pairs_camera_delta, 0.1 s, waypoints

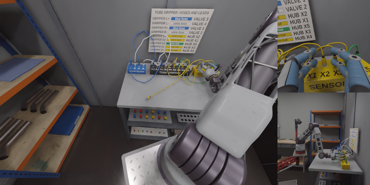R 541 -219 755, 8 -74 67, 99 13 2, 37, tips 18 -27 147, 18 26 147, -18 27 147, -18 -26 147. Camera 500, 0 -68 -74

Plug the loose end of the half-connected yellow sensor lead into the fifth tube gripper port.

position x=-19 y=+39 z=-55 rotation rx=-6.8 ry=-17.0 rz=+10.0 grip=-3 thumb thumb_x=+0 thumb_y=+2 thumb_z=+0 index index_x=+0 index_y=-1 index_z=+0 middle middle_x=+0 middle_y=-2 middle_z=+0 ring ring_x=+0 ring_y=+1 ring_z=+0
